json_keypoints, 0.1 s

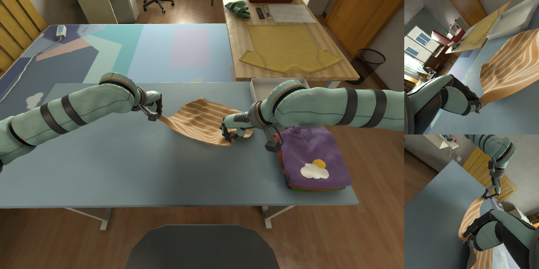R 405 -83 930, 0 0 -100, 43 90 0, 0, tips 9 38 102, 19 41 104, 3 48 106. L 511 147 912, 1 0 -100, -95 31 0, 0, tips 14 -33 105, 18 -42 105, 4 -35 103. Base. Head 0 50. Camera 126 0 1371, 55 0 -83, 0 -100 0
{"right": {"points": [404.6, -82.7, 1049.7, 400.3, -91.7, 929.7, 408.8, -73.6, 929.7], "thumb": [8.8, 38.0, 102.0], "index": [18.6, 41.0, 103.5], "middle": [2.9, 48.1, 105.6]}, "left": {"points": [510.1, 146.8, 1032.2, 501.2, 150.0, 912.2, 520.2, 143.7, 912.3], "thumb": [14.1, -33.0, 104.7], "index": [18.0, -42.0, 105.5], "middle": [3.9, -35.3, 103.4]}, "base": [0.0, 0.0, 0.000], "head": [0.001, 0.874]}

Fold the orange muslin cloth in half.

{"right": {"points": [401.9, -77.7, 1067.3, 397.9, -87.0, 947.3, 405.4, -68.4, 947.3], "thumb": [16.0, 59.2, 90.6], "index": [16.0, 28.1, 96.6], "middle": [3.9, 37.0, 100.3]}, "left": {"points": [497.3, 156.8, 1050.7, 488.2, 159.7, 930.7, 507.4, 154.1, 930.7], "thumb": [16.8, -62.5, 89.4], "index": [15.1, -19.8, 93.4], "middle": [4.0, -29.2, 99.7]}, "base": [0.0, 0.2, 0.000], "head": [0.003, 0.871]}
